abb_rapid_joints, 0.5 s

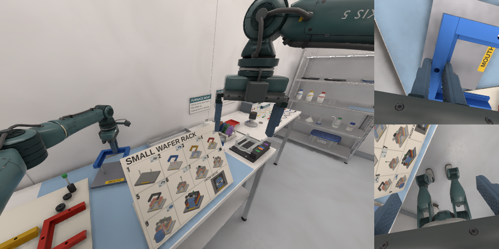R joints 133 20 -102 86 -50 97 -116, 413 -56 376, 0 0 -100, 0 -100 0, 110. L joints 92 50 -97 45 95 -87 -69, 561 501 116, 0 0 -100, -90 -44 0, 17. Torso joints 409. Base. Camera 119 20 518, 88 19 -44, 21 -98 0
T_ROB_R: MoveAbsJ [133.0,19.9,-101.6,85.9,-50.3,97.2,-115.7], vmax, fine, tool0;
T_ROB_R: g_MoveTo 110.0;
T_ROB_L: MoveAbsJ [91.9,50.2,-96.9,45.4,94.7,-86.9,-68.7], vmax, fine, tool0;
T_ROB_L: g_MoveTo 16.9;
Set_torso [408.6];
Set_base [0.0,0.0,0.0];

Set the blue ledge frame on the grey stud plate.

T_ROB_L: MoveAbsJ [90.3,49.7,-96.6,44.4,94.8,-85.8,-69.2], vmax, fine, tool0;
T_ROB_L: g_MoveTo 0.0;
Set_base [0.0,0.1,0.0];
